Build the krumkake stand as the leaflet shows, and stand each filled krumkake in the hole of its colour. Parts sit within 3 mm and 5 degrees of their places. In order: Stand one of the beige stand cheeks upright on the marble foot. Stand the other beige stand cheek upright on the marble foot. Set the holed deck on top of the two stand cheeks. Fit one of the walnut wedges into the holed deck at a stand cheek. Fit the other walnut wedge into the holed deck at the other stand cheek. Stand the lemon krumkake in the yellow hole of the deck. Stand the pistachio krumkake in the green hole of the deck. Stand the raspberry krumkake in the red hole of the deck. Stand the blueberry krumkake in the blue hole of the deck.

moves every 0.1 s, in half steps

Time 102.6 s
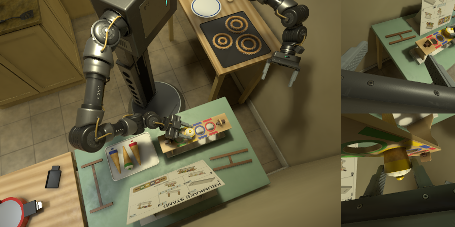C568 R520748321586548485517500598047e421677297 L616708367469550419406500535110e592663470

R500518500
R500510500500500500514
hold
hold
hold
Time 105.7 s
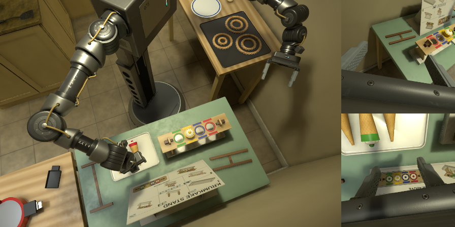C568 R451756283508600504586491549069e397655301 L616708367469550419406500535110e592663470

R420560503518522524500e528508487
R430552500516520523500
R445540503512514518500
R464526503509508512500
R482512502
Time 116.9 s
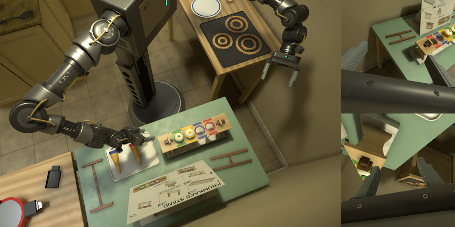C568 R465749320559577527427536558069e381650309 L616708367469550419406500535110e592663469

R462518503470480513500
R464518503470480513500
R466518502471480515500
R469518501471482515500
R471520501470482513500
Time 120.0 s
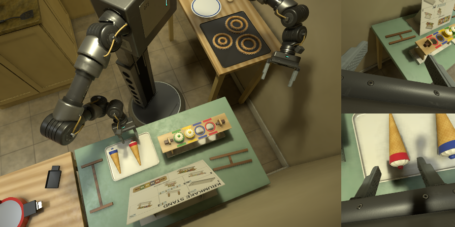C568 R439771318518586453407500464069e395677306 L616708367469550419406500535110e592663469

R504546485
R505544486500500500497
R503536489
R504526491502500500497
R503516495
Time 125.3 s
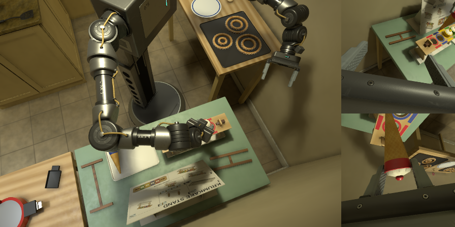C568 R537720325543573553418507557047e445664294 L616708367469550419406500535110e592663470

R559508547525516494500e523532509
R539508532517512496500
R521506518510506498500
R508502506
hold
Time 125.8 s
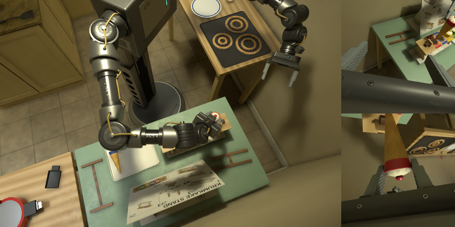C568 R547721333550564559423501564047e449670296 L616708367469550419406500535110e592663469

hold
R500500498500502500500
hold
R498500500500500500500
hold
R498508500
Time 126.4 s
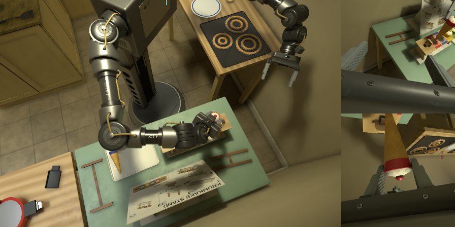C568 R547721332550563559424501565047e449670296 L616708367469550419406500535110e592663469

R500518500
R500536500
R500554500
R498570500
R498580500
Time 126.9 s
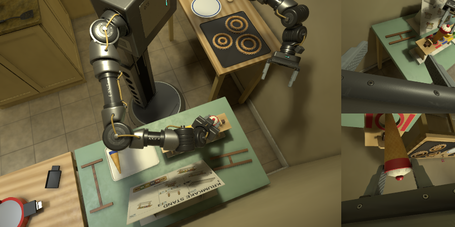C568 R547734332550563559424501565047e450675297 L616708367469550419406500535110e592663469

R498580500
R500570500
R500554500
R500538500
R498522500
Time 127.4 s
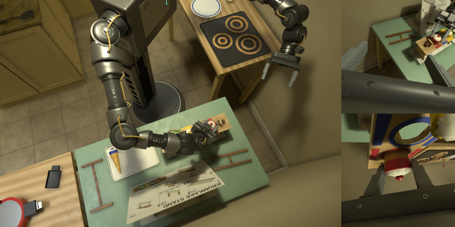C568 R547749332550563559424501565047e452683300 L616708367469550419406500535110e592663469

R500512500500500498515
hold
hold
hold
hold
hold
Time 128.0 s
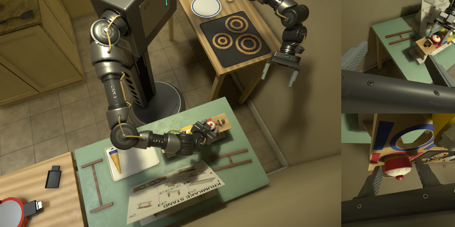C568 R547750332551563559424501565062e452684301 L616708367469550419406500535110e592663469

R495490497
R492480492
R484464485
R473454482498500500508
R450454481494498501500
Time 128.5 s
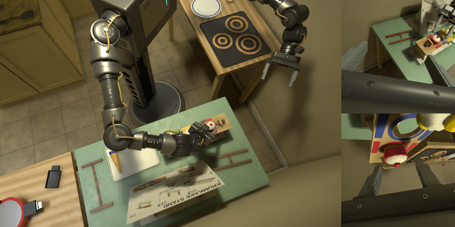C568 R542743329551564558424502565062e448680298 L616708367469550419406500535110e592663469

R428464484492494502500
R408472485490492502500
R396478488488492503500
R388480488486492503500e407454492
R386482489486490503500
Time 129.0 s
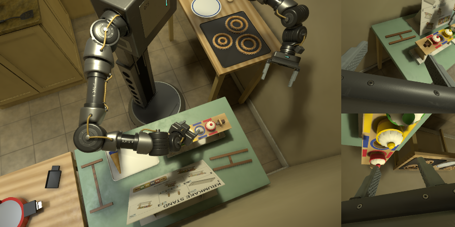C568 R517736325545571554420507559070e427670295 L616708367469550419406500535110e592663469

R388488488484488502500
R388498488480486503500
R390510488474484504500
R388518486471482507500
R388522486469480508500
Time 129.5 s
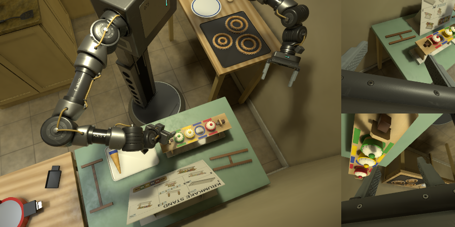C568 R488738322536583542412515545070e406660298 L616708367469550419406500535110e592663469

R390524486466478506500
R387526484466478506500
R387524484466480506500
R389524484466480506500
R395524484466480506500
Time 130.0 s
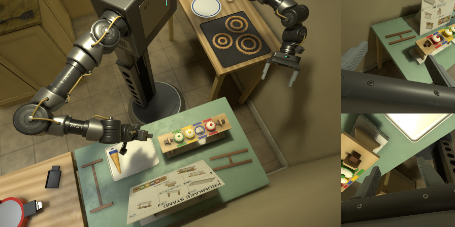C568 R459744318526594521405521522070e388651305 L616708367469550419406500535110e592663469

R406528486468480506500
R414530486466480506500
R427534487466480506500e468482522
R435534487466480506500e476490518
R439536486466480506500
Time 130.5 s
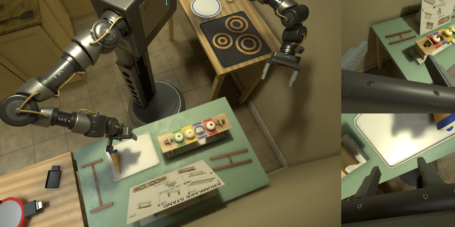C568 R439753314519598496402519498070e378645311 L616708367469550419406500535110e592663469

R437536486466480506500 L500500500
R437534486466480506500
R438534488466480504500
R438534488466480504500
R439532488466480506500
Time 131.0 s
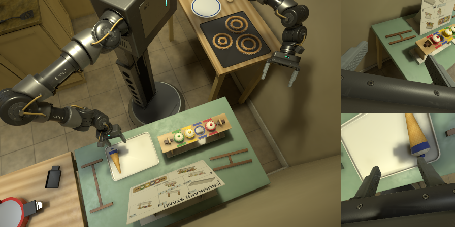C568 R422762311517594470403510476070e375643314 L616708367469550419406500535110e592663469

R443530487468480506500
R447528486470482505500e534550471
R460520489476486502500e540552470
R474514494484490502500
R491506496
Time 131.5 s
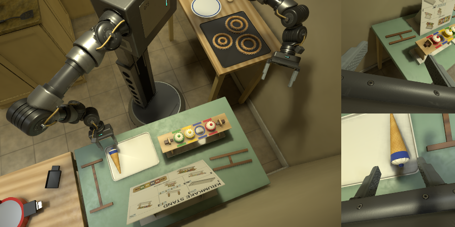C568 R411768309518587454407500463070e381653309 L616708367469550419406500535110e592663469

R498502499496498499500
R502498500498500499500
hold
hold
hold
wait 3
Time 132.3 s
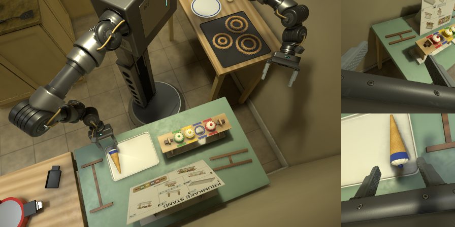C568 R411767308519586453407500463070e382655309 L616708367469550419406500535110e591663469

R501508498
R502518493
R505532488
R507544486500500500497
R507548486e519536493
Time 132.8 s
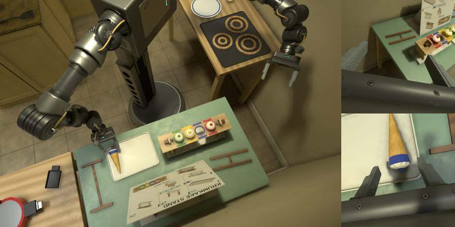C568 R413775306519586453407500463067e386660307 L616708367469550419406500535110e592663469

R505544486e512532497
R502536489500500502497
R504526493500500500500
R503516495500500500497
R501510498
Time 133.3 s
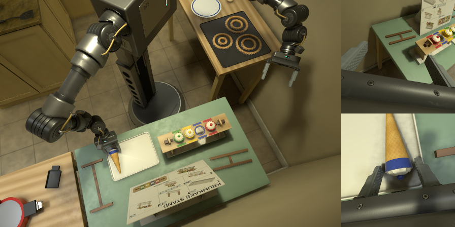C568 R413782304519586453407500463061e388666306 L616708367469550419406500535110e592663469

R500504498500500500497
hold
hold
R500500502500500500497
hold
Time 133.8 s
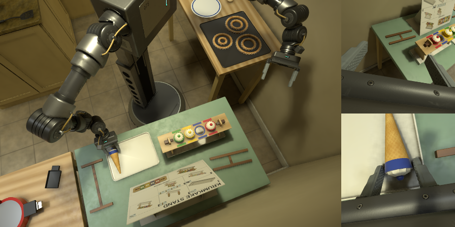C568 R413783304519586453407500463055e389667306 L616708367469550419406500535110e592663469

R500500500500500500497
hold
R500500500500500500497
hold
R500500500500500500497
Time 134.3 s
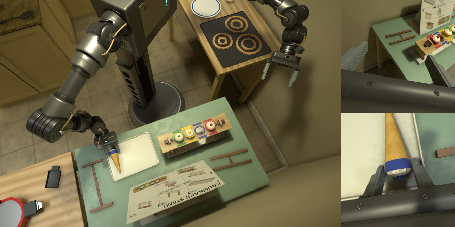C568 R413783304519586453407500463048e389667306 L616708367469550419406500535110e592663469

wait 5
R498498500
hold
hold
hold
R500492502
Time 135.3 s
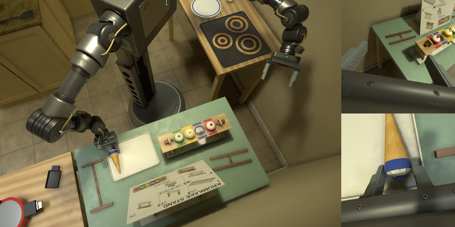C568 R413783303519586453407500463048e388667306 L616708367469550419406500535110e592663469

R502480501
R506464499502502500500
R516454498506504499500
R537448493514508497500
R559450490521512495500
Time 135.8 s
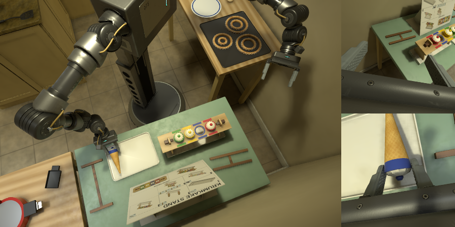C568 R417774303518588457406503466048e384656307 L616708367469550419406500535110e592663469

R575452486528516495500e483438508 Le502500500
R583454484530518497500
R586454481532518496500
R590452480532520494500
R590452480534520496500
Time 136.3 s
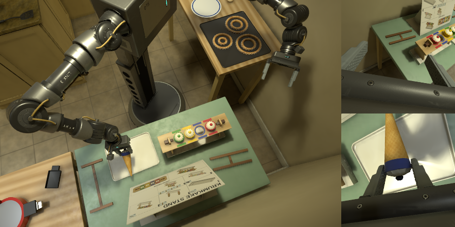C568 R438762299518596478402514483048e383647308 L616708367469550419406500535110e592663470

R590452482534520496500
R590452482534520496500
R591452484534520496500
R593452486532520496500
R594452488532520494500
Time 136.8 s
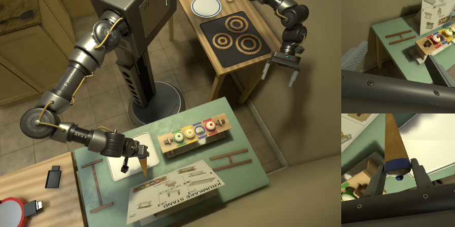C568 R462749294520598504402520506048e393655302 L616708367469550419406500535110e592663470

R596454495532518494500
R597452503530518495500
R600454513528518495500e573522478
R601454519528518495500e577514479
R604452520528516495500e580514483
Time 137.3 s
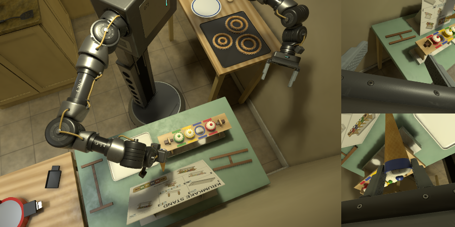C568 R487737295528592526406520528048e411662296 L616708367469550419406500535110e592663470

R604452520530516495500e581504485
R604454520530518495500e579494487
R603452518528518495500e578484489
R603452518528518495500e579490493
R602452521527516493500e574498499
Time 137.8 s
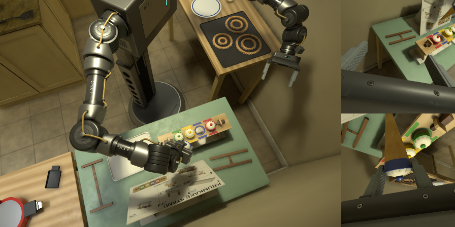C568 R514724300537582544413514547048e432661293 L616708367469550419406500535110e592663470

R591458529527516493500
R578468541525516494500
R554486563524514496500
R530500583522512497500
R512510592517512496500
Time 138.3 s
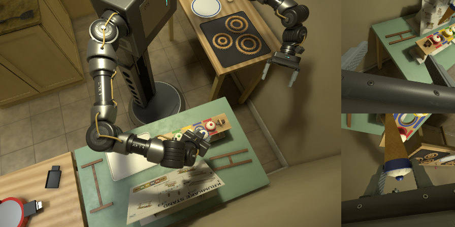C568 R532718313546569556420505560048e441666294 L616708367469550419406500535110e591663469

R504514585516510496500
R499514564512508497500
R499510539
R500506516501502498500
hold
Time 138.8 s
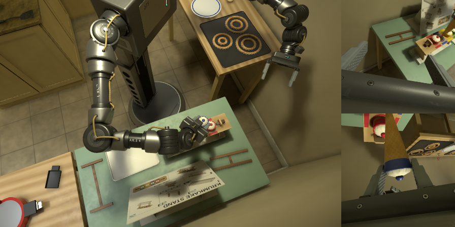C568 R533721328551563558424502565048e435673295 L616708367469550419406500535110e592663469

hold
hold
R498510500
R500524500
R500544500
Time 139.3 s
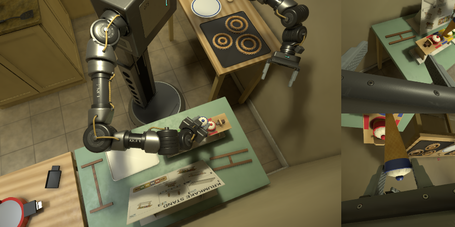C568 R533724328551563558424502565048e435674296 L616708367469550419406500535110e592663469

R500558500
R500574500
R500580500
R500578500
R500566500500500500500
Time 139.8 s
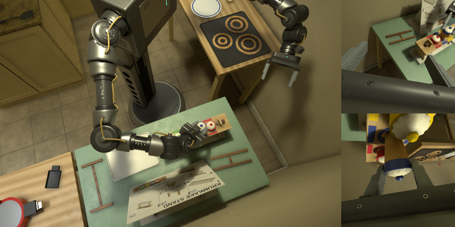C568 R533742327551563559424502565048e438682298 L616708367469550419406500535110e592663469

R500548500
R500532500
R498520500
R498510500500500500514
hold
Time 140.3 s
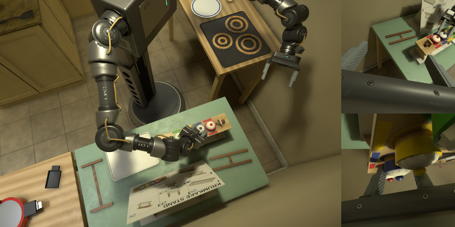C568 R533750327551563559424502565048e439686300 L616708367469550419406500535110e592663469

hold
hold
hold
hold
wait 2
R497490497
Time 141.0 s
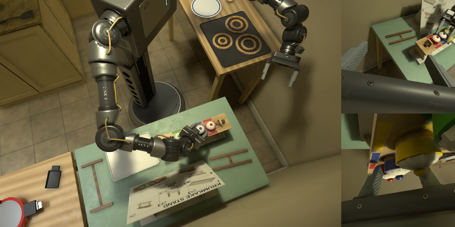C568 R533750327551563559424501565062e439686300 L616708367469550419406500535110e592663469

R492480492
R486462485
R481446480500500500540
R478434477500500500540
R477430473500500500540
